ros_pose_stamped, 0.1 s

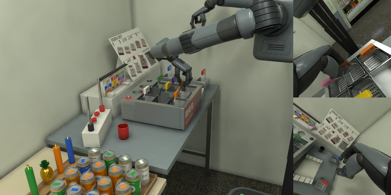R 544 -388 414, 0 -1 -100, 100 0 0, 27, tips 17 25 124, 25 68 124, 6 69 125, -13 40 66. L 489 -27 192, -2 -2 -100, 100 2 -2, 8, tips 16 -34 124, 25 -58 124, 6 -57 125, -14 -43 56. Base. Camera -64 1277 741, 47 -78 -40, -87 -50 -5
right_pose: {position: {x: 0.5441, y: -0.3880, z: 0.4144}, orientation: {x: 0.707, y: 0.708, z: -0.004, w: 0.002}}
right_gripper: {position: 0.0271}
right_thumb: {thumb_x: 0.0171, thumb_y: 0.0248, thumb_z: 0.1235}
right_index: {index_x: 0.0255, index_y: 0.0685, index_z: 0.1244}
right_middle: {middle_x: 0.0056, middle_y: 0.0685, middle_z: 0.1247}
right_ring: {ring_x: -0.0131, ring_y: 0.0402, ring_z: 0.0665}
left_pose: {position: {x: 0.4887, y: -0.0269, z: 0.1924}, orientation: {x: 0.700, y: 0.714, z: -0.014, w: 0.001}}
left_gripper: {position: 0.0078}
left_thumb: {thumb_x: 0.0163, thumb_y: -0.0336, thumb_z: 0.1235}
left_index: {index_x: 0.0245, index_y: -0.0585, index_z: 0.1244}
left_middle: {middle_x: 0.0056, middle_y: -0.0575, middle_z: 0.1253}
left_ring: {ring_x: -0.0136, ring_y: -0.0430, ring_z: 0.0562}
base: {forward: 0.0000, left: 0.0000, turn_left: 0.000}

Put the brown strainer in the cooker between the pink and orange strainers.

right_pose: {position: {x: 0.5438, y: -0.3878, z: 0.4146}, orientation: {x: 0.707, y: 0.708, z: -0.004, w: 0.002}}
right_thumb: {thumb_x: 0.0171, thumb_y: 0.0247, thumb_z: 0.1236}
right_index: {index_x: 0.0254, index_y: 0.0684, index_z: 0.1244}
right_middle: {middle_x: 0.0056, middle_y: 0.0693, middle_z: 0.1246}
right_ring: {ring_x: -0.0132, ring_y: 0.0401, ring_z: 0.0666}
left_pose: {position: {x: 0.4893, y: -0.0271, z: 0.1811}, orientation: {x: 0.700, y: 0.714, z: -0.013, w: 0.003}}
left_gripper: {position: 0.0000}
left_thumb: {thumb_x: 0.0179, thumb_y: -0.0496, thumb_z: 0.1185}
left_index: {index_x: 0.0236, index_y: -0.0507, index_z: 0.1216}
left_middle: {middle_x: 0.0056, middle_y: -0.0496, middle_z: 0.1213}
left_ring: {ring_x: -0.0134, ring_y: -0.0426, ring_z: 0.0566}
